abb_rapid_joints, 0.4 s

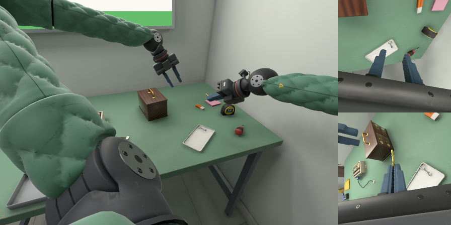R joints 101 -6 -95 92 -62 31 24, 522 519 188, -26 77 -58, 79 -18 -58, 2. L joints 40 131 -51 120 141 -53 60, 438 684 218, 39 -31 -87, 88 -15 45, 35. Torso joints 534. Camera 99 87 494, 38 74 -55, 89 -46 0
T_ROB_R: MoveAbsJ [100.9,-6.3,-94.6,92.0,-62.0,30.9,23.9], vmax, fine, tool0;
T_ROB_R: g_MoveTo 1.9;
T_ROB_L: MoveAbsJ [39.8,131.4,-51.4,119.5,140.9,-52.8,60.1], vmax, fine, tool0;
T_ROB_L: g_MoveTo 35.3;
Set_torso [534.4];

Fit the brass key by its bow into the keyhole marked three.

T_ROB_R: MoveAbsJ [93.8,-6.2,-90.3,90.8,-61.5,39.6,4.2], vmax, fine, tool0;
T_ROB_R: g_MoveTo 0.0;
T_ROB_L: MoveAbsJ [35.7,131.0,-53.4,111.1,137.7,-65.4,62.7], vmax, fine, tool0;
